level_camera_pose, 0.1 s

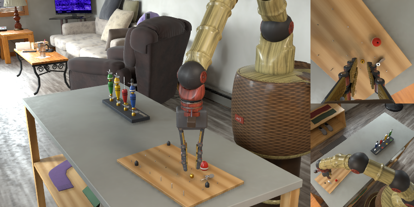R 97 564 1121, 0 100 0, 100 0 -5, 24. Base. Camera 628, -1 31 95, 100 3 0
R524641530500600500600500495024 B500500500

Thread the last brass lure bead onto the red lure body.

R525646530500600500600500495024
